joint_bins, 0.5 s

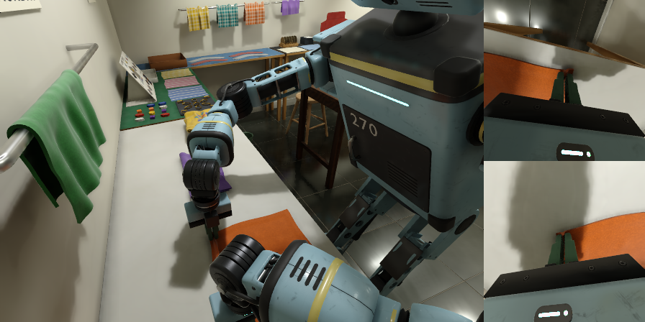R joints 98 17 -93 77 76 -79 -29, 538 -67 795, 0 1 -100, -100 -2 0, 4. L joints 98 34 -92 88 76 -78 -34, 531 182 796, 0 0 -100, 100 1 0, 5. Torso joints 426. Base. Camera 585 399 1349, -25 -79 -56, -94 33 -5

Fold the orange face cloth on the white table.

128 130 128 132 127 129 131 0 128 129 128 132 127 128 130 14 128 128 128 128
